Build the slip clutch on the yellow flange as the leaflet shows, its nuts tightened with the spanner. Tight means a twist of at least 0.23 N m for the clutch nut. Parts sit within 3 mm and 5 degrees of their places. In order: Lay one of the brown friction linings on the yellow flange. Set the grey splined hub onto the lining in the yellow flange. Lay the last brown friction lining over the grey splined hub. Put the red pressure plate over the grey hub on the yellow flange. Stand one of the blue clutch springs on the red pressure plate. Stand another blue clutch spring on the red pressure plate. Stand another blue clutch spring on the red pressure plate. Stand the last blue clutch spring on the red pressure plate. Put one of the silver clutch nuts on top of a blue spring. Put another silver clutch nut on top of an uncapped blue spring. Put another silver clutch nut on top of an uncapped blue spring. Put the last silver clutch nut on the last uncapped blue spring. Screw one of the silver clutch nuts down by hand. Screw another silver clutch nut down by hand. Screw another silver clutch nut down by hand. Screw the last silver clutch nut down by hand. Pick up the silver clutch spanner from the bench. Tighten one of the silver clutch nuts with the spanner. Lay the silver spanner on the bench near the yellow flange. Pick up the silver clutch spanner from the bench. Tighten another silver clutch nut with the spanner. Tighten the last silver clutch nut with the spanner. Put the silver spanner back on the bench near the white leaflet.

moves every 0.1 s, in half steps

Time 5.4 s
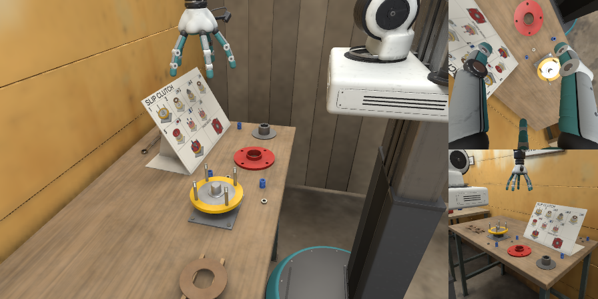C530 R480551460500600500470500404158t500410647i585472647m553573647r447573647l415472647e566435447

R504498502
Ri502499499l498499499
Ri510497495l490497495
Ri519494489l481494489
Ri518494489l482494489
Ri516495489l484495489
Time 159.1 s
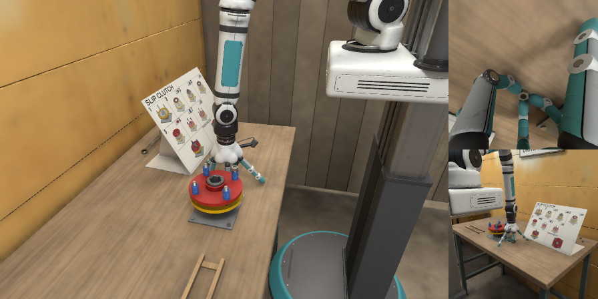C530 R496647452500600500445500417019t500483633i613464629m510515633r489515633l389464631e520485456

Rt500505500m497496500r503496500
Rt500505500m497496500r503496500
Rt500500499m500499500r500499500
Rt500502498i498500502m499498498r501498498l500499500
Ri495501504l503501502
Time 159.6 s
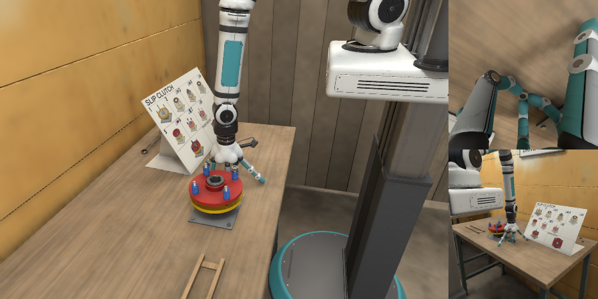C530 R496647452500600500445500417015t500484632i612464630m509513632r491513632l390464632e520485456

Ri494502505l504501503
R502496501i494502505m499499499r501499499l504502504
R502490501i494502505l506502505
R502486501
R504480502i494502504
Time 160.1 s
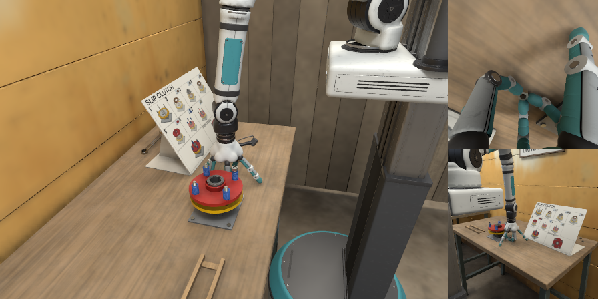C530 R496645452500600500444500417015t500485632i604466637m509513632r491513632l396466637e521484456

R504474502500498500500
R502464501500488500500
R501456498500474500500i497501502l502500501
R498446495499458502500
R498438492500442500500
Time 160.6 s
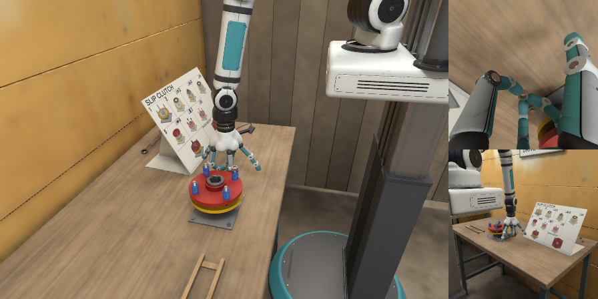C530 R495634451500600500466500406015t500485632i598468640m509513632r491513632l399467639e525475456

R493434487500430500500l502501501
R489434483498422499500
R486438479500418500500l503501502
R486442476500418500500
R481444472500418500500
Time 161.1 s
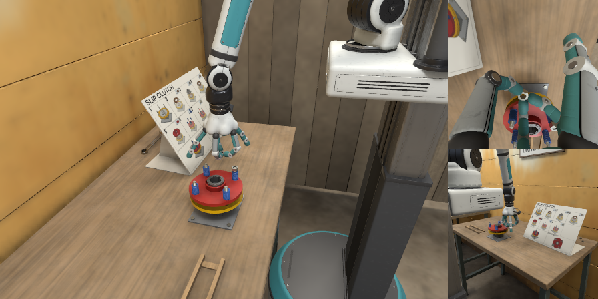C530 R492617445500600500539500408015t500485632i598468641m509513632r491513632l402468640e534463455

R477448467500418500500
R474458461500418500500
R470468454500420500500
R468482453500428500500
R471498457500440500500
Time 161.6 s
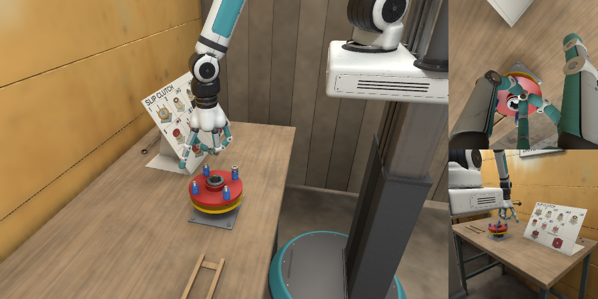C530 R483609433500600500591500458015t500485632i598468641m509513632r491513632l402468641e537460450

R480514466498452499500
R487520477498464499500
R494514490500482500500
hold
hold
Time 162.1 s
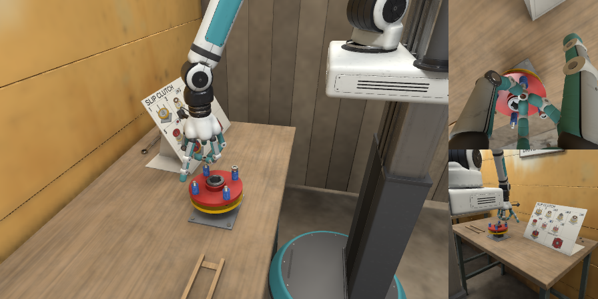C530 R480612429500600500598500478015t500485632i598468641m509513632r491513632l402468641e534465446

hold
R504508502
R506516501
R504516500
R502510501
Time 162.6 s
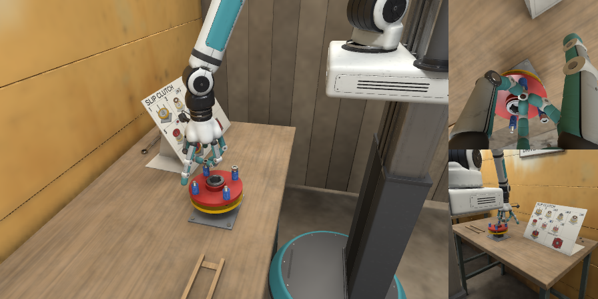C530 R481615429500600500598500478015t500485632i598468641m509513632r491513632l402468641e533466446

R502508501
R504508502499506502500
R504506502499538502500
R504500502500574500500
R504498502500590500500
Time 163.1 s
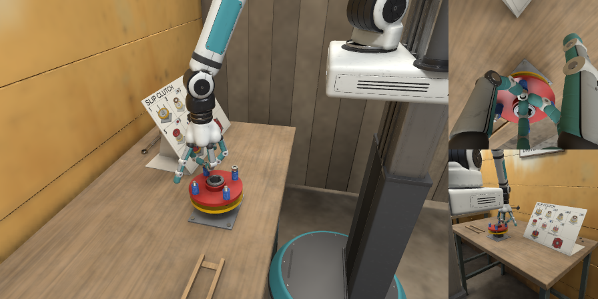C530 R481617429500600500583500444015t500485632i598468641m509513632r491513632l402468641e532468446

R504498502500592500500
R504498502500592500500
R504498502500592500500
R504498502500592500500
R502498501500594500500
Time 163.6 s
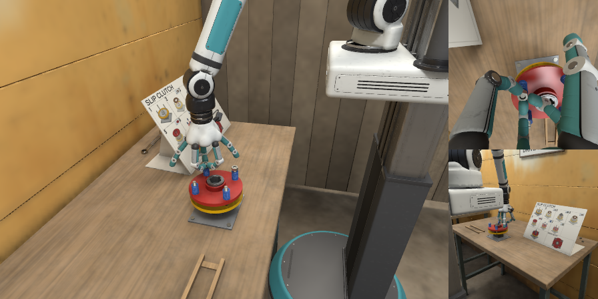C530 R481617429500600500510500401015t500485632i598468641m509513632r491513632l402468641e532468446

R502498501500594500500
R504498502500586500500
R504498502500552500500
R504498502500518500500
Rt500501499m498499499
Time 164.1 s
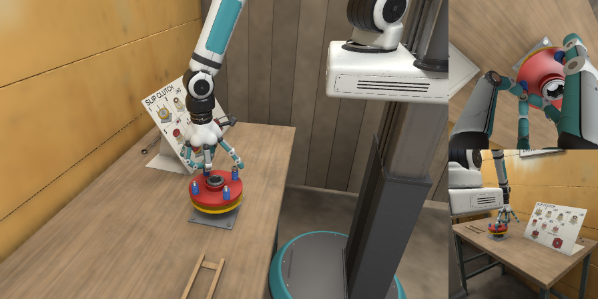C530 R481617429500600500461500408016t500485632i598468640m509513632r491514632l401468640e532468446

Ri501499499l498500499
Rm499500499r501499499
Rt500501500i501500500m500499500l499500500
Rt500499500i500501500m501500500r500501500l501500501
Ri499501501m501500500
Rm501501500r499501500l501500500
Rt500498500m501501500
Rt500497500m502503500r498502500l501500500
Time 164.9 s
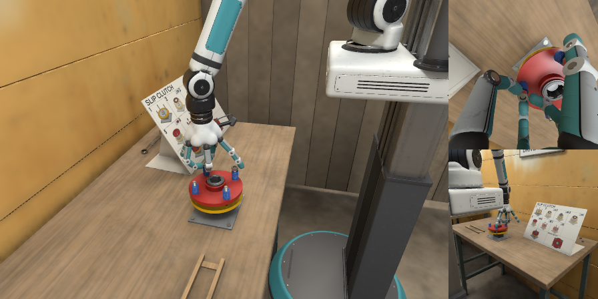C530 R481617429500600500461500408019t500483632i598468641m511514632r490515633l402468641e532468446

R502498501t500496500m502503500r497504500
Rr498503500
Rt500497500i507497495r499501500l493498495
R502498501i511496492l489497492
Ri511496492l488496491
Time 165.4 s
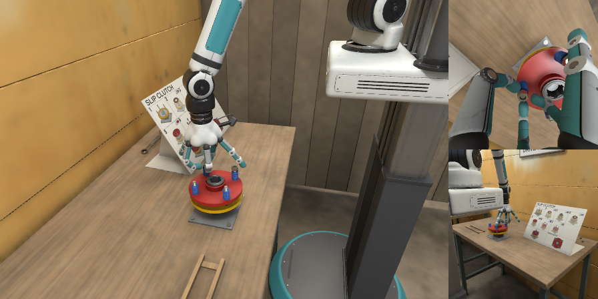C530 R481617429500600500461500408027t500479632i606466636m512517632r488518633l396466636e532468446

Ri508497493l491497493
Ri505498495l494498495
hold
R502496501i503499498
R502488501l499500499
R504478502i504499496l499500499
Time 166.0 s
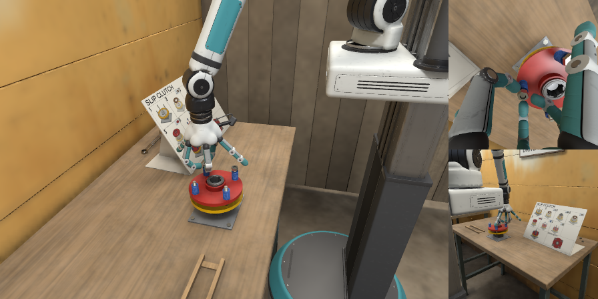C530 R481616429500600500461500408027t500478632i610464632m513517633r488518633l388463630e533467446

R504466502
R504460502i502500498
R502464501
R504470502
R502482501
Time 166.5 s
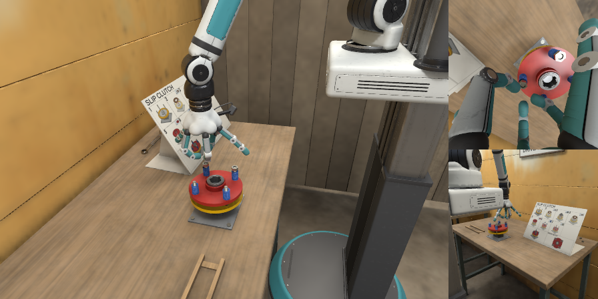C530 R481608429500600500461500408027t500478632i613464629m512517633r488518633l387463629e537462447

hold
hold
hold
hold
B505504500
B515511500
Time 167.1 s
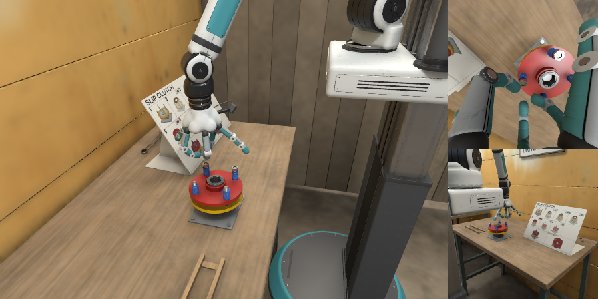C530 R481607429500600500461500408027t500478632i613464629m512517633r488518633l387463629e536461447

B525519500
B533525500
B540530500
B544533501
B546534501
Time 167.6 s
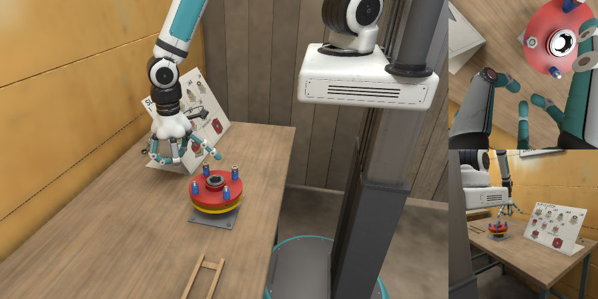C530 R458607420500600500461500408027t500478632i613464629m512517633r488518633l387463629e514461439

B545534500
B542532500
B536528500
B529522500
B520515500
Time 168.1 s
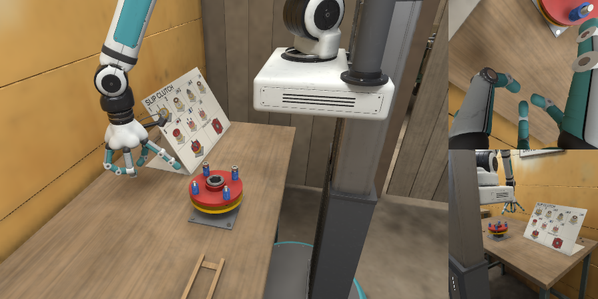C530 R433607411501600500461500408027t500478632i613464629m512517633r488518633l387463629e490461430

B510507500
hold
hold
hold
hold
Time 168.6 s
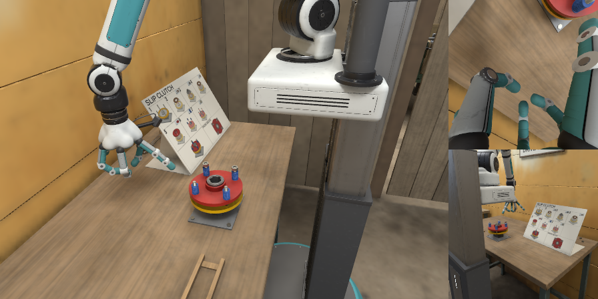C530 R431607411500600500461500408027t500478632i613464629m512517633r488518633l387463629e487461429

hold
R502498501
hold
hold
hold
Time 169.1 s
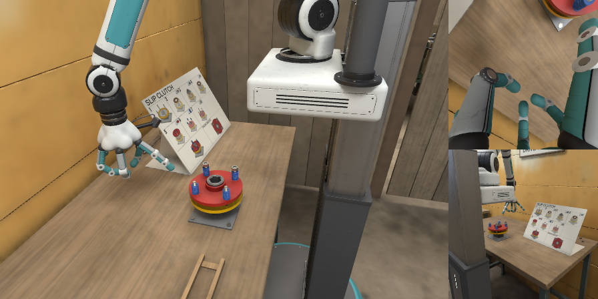C530 R431607410500600500461500408027t500478632i613464629m512517633r488518633l387463629e487461429

R510486507500506500500
R521472516500512500500
R530456525499518502500
R535444537499522502500
R537434549500528500500
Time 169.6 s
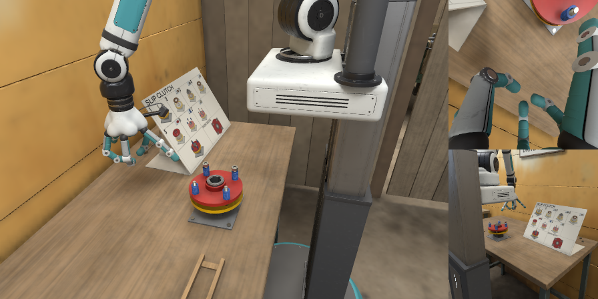C530 R436599416499600500450499413027t500478632i613464629m512517633r488518633l387463629e494453433

R536428560501534498500
R529426573501538498500
R524430581500538500500
R516436588500538500500
R509442593501538498500
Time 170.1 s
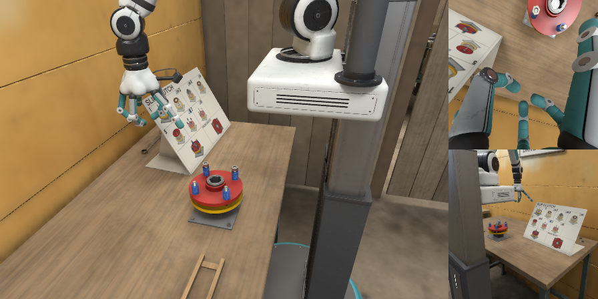C530 R442580435499600499424499436027t500478632i613464629m512517633r488518633l387464629e510441445

R500450598501538498500
R493458601501536498500
R490464603501534498500
R486472606503534499500
R481480606502534501500
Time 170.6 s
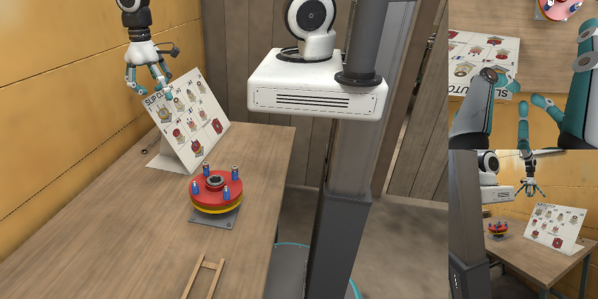C530 R440569463500600499406500465027t500478632i613464629m513517633r488518633l387464629e515438454

R479486607502532501500
R479494607502532501500
R477502606502530501500
R477508606501530498500
R475514605501528498500
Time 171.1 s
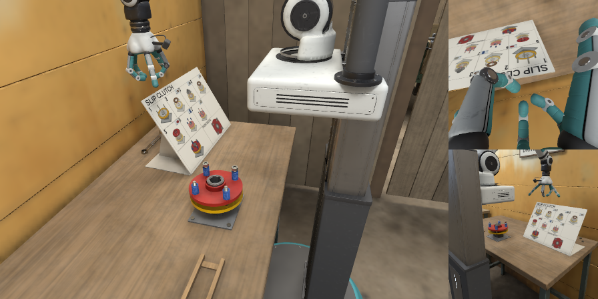C530 R432569491500600499400500494027t500478632i613464629m512517633r488518633l387463629e508443465

R476522603502526501500
R479528602502526501500
R480534600502526501500
R482540597502524501500
R485548594502522501500
